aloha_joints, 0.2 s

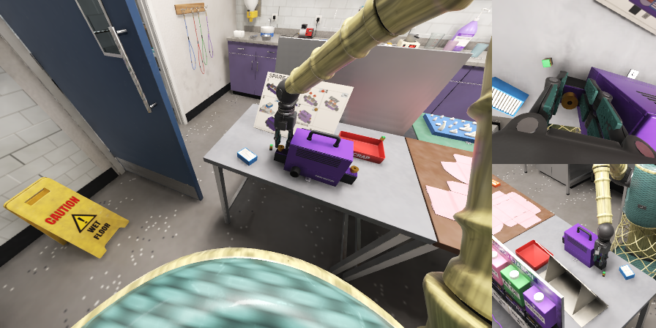R joints 138 3 25 99 -30 -50 53, 741 -43 882, -4 -8 -100, -25 -96 9, 34. Torso joints 513. Base. Camera 130 16 1362, 68 13 -73, 18 -98 0
[2.406, 0.047, 0.438, 1.722, -0.515, -0.879, 0.930, 0.30, 0.513, 0.000, 0.000, 0.000]

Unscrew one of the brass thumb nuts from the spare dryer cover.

[2.460, 0.046, 0.442, 1.825, -0.522, -0.825, 0.972, 0.30, 0.513, 0.000, 0.000, 0.002]
